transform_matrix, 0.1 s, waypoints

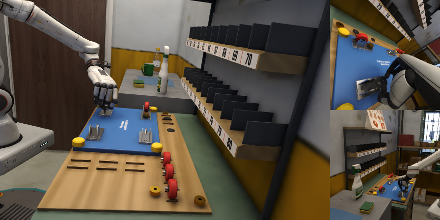R 406 235 58, 1 -19 -98, 90 -43 9, 12, tips 25 43 155, 25 89 157, 9 64 89, -14 61 79, -31 60 72. Base. Camera 888 -692 423, -20 93 -31, 96 24 12
matrix: 0.440 0.898 0.008 0.406 0.883 -0.431 -0.187 0.235 -0.164 0.089 -0.982 0.058; gripper: 0.012; thumb: 0.025 0.043 0.155; index: 0.025 0.089 0.157; middle: 0.009 0.064 0.089; ring: -0.014 0.061 0.079; little: -0.031 0.060 0.072
base: 0.000 0.000 0.000

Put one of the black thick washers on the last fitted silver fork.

matrix: 0.440 0.898 0.011 0.408 0.872 -0.425 -0.242 0.235 -0.212 0.116 -0.970 0.054; gripper: 0.000; thumb: 0.025 0.051 0.152; index: 0.026 0.079 0.152; ring: -0.015 0.061 0.080; little: -0.030 0.059 0.073
base: 0.000 0.001 0.000
